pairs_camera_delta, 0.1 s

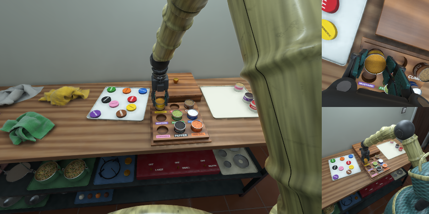R -4 -33 776, 0 75 66, 100 -5 5, 51. Base. Head 1 41. Camera 1383, 0 -75 -66

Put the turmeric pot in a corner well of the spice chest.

position x=+0 y=+4 z=+4 rotation rx=+0.1 ry=+0.0 rz=+0.1 grip=-10 | base forward=+0 left=+0 turn_left=+0.0
